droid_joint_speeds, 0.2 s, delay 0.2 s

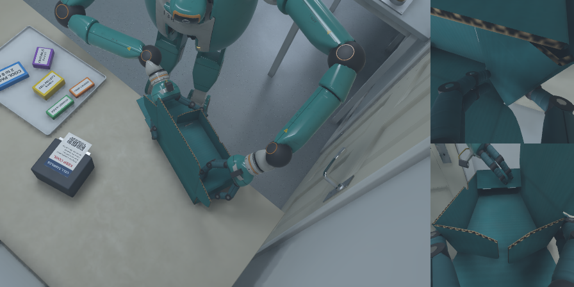R joints 51 30 -67 113 -5 -44 147, 443 124 892, 62 71 -34, 76 -65 2, 126, tips 0 -90 136, 12 86 138, -12 85 139. L joints 91 73 -105 81 -25 33 43, 589 272 907, 36 -58 -73, 59 75 -30, 46, tips 0 37 146, 12 -26 147, -12 -26 147. Torso joints 475. Base. Camera 992 248 1963, -45 0 -89, -34 93 17

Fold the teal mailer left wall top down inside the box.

[0.00, 0.00, 0.00, 0.00, 0.00, 0.00, 0.00, 0.00, 0.000, 0.000, 0.000, 0.000, 0.005, 0.002, 0.000, 0.006, -0.002, 0.44, -0.10, -0.77, 0.42, -0.52, -0.99, 0.31, 0.67, 0.000, 0.000, 0.000, 0.000, 0.000, 0.000, 0.000, 0.017, 0.000, 0.000, 0.000, 0.000, 0.00]
